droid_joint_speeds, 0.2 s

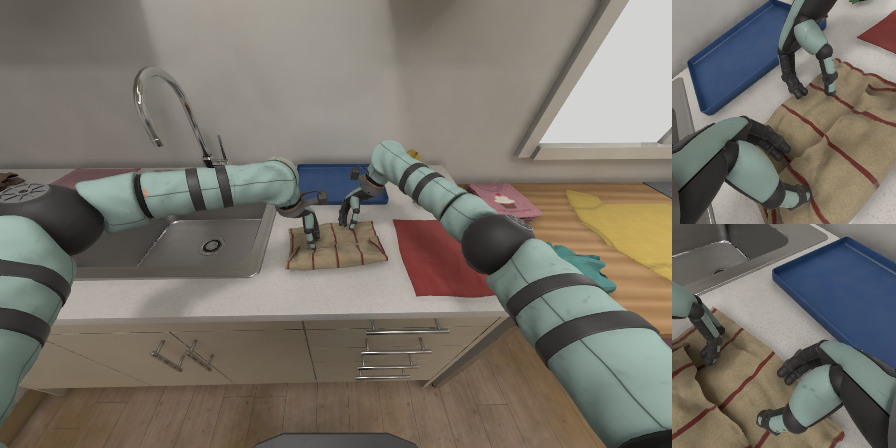R joints 86 22 -53 37 120 -96 46, 609 -30 938, -59 24 -77, 79 39 -48, 42, tips 12 12 105, 18 67 105, 3 67 105. L joints 93 47 -81 91 105 -75 91, 541 56 947, -36 -23 -90, -93 3 36, 42, tips 12 -12 105, 18 -67 105, 3 -67 105. Torso joints 233. Base. Head 0 35. Camera 154 0 1363, 73 0 -68, 0 -100 0

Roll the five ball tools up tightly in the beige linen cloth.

[0.00, 0.00, 0.00, 0.01, 0.00, 0.00, 0.00, 0.45, 0.000, 0.000, 0.000, 0.000, 0.000, 0.000, 0.000, 0.000, 0.000, 0.07, -0.23, 0.01, -0.32, 0.44, -0.20, -0.09, 0.43, 0.000, 0.010, 0.000, 0.000, -0.006, 0.000, 0.000, 0.000, 0.000, 0.000, 0.000, 0.000, 0.00, 0.00, 0.00]
